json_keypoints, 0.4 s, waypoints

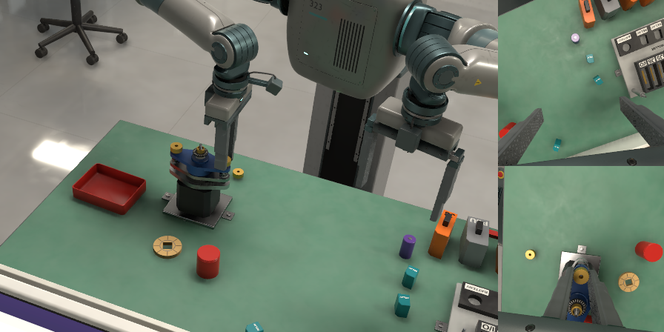R 567 0 150, 0 -1 -100, 98 22 0, 24. L 582 371 265, 0 0 -100, 0 100 0, 128. Camera 1545 634 1051, -68 -40 -62, -56 83 8
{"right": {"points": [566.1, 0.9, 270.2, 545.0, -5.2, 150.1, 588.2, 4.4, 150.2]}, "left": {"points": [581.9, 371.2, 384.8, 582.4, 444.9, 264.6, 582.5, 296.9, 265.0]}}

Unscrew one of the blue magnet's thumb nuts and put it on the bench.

{"right": {"points": [565.8, 3.6, 270.2, 563.1, -6.7, 150.3, 569.1, 12.5, 150.2]}, "left": {"points": [581.9, 371.7, 384.8, 582.4, 445.5, 264.8, 582.5, 297.5, 264.9]}}
